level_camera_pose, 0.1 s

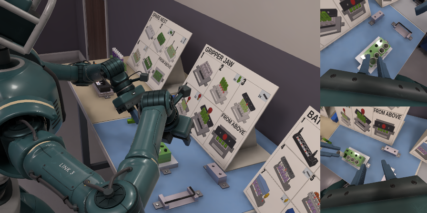R 63 535 838, 29 78 55, 89 -1 -45, 45. L -29 592 1003, 53 77 -35, -56 1 -83, 21. Base. Camera 692, 1 46 89, 100 -3 0
R516634459529578555589499455045 L493648501553577465444501417021 B500500500

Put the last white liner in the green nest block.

L493650500553577465444501417000
